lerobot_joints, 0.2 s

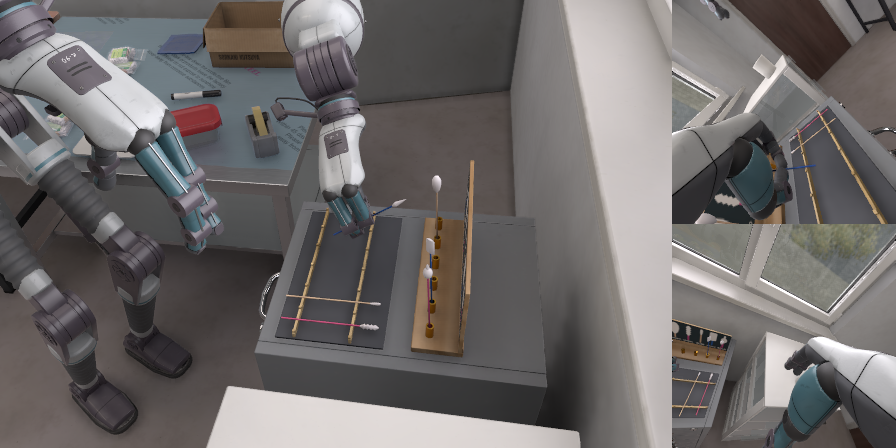R joints 112 49 -63 123 61 -97 65, 679 -143 1111, 0 0 -100, 100 0 0, 119, tips 21 -14 152, 30 130 154, 6 130 155. L joints 78 58 -63 116 51 -43 -2, 712 172 825, 35 4 -94, -53 83 -16, 0, tips 24 -48 133, 28 -66 136, 9 -54 84. Torso joints 407. Camera 1100 -391 1492, -44 57 -69, 82 56 -7
{"right_j1.pos": 111.6, "right_j2.pos": 49.0, "right_j3.pos": -63.3, "right_j4.pos": 123.0, "right_j5.pos": 61.5, "right_j6.pos": -96.8, "right_j7.pos": 65.5, "right_grip.pos": 100, "right_thumb_x.pos": 21.3, "right_thumb_y.pos": -13.5, "right_thumb_z.pos": 151.9, "right_index_x.pos": 30.0, "right_index_y.pos": 129.6, "right_index_z.pos": 153.6, "right_middle_x.pos": 5.7, "right_middle_y.pos": 130.2, "right_middle_z.pos": 154.5, "left_j1.pos": 77.9, "left_j2.pos": 58.4, "left_j3.pos": -63.4, "left_j4.pos": 116.2, "left_j5.pos": 50.7, "left_j6.pos": -42.6, "left_j7.pos": -2.4, "left_grip.pos": 0, "left_thumb_x.pos": 24.2, "left_thumb_y.pos": -48.0, "left_thumb_z.pos": 133.3, "left_index_x.pos": 28.2, "left_index_y.pos": -66.1, "left_index_z.pos": 135.8, "left_middle_x.pos": 9.0, "left_middle_y.pos": -54.5, "left_middle_z.pos": 83.6, "t1.pos": 407.0}

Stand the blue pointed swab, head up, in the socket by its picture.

{"right_j1.pos": 111.7, "right_j2.pos": 49.0, "right_j3.pos": -63.4, "right_j4.pos": 123.0, "right_j5.pos": 61.4, "right_j6.pos": -96.9, "right_j7.pos": 65.5, "right_grip.pos": 100, "right_thumb_x.pos": 21.2, "right_thumb_y.pos": -13.5, "right_thumb_z.pos": 151.9, "right_index_x.pos": 30.0, "right_index_y.pos": 129.5, "right_index_z.pos": 153.6, "right_middle_x.pos": 5.7, "right_middle_y.pos": 130.2, "right_middle_z.pos": 154.5, "left_j1.pos": 75.0, "left_j2.pos": 61.5, "left_j3.pos": -61.4, "left_j4.pos": 117.9, "left_j5.pos": 40.2, "left_j6.pos": -39.1, "left_j7.pos": -1.5, "left_grip.pos": 0, "left_thumb_x.pos": 24.2, "left_thumb_y.pos": -50.0, "left_thumb_z.pos": 132.5, "left_index_x.pos": 28.6, "left_index_y.pos": -63.5, "left_index_z.pos": 134.6, "left_middle_x.pos": 8.9, "left_middle_y.pos": -54.5, "left_middle_z.pos": 83.9, "t1.pos": 407.0}
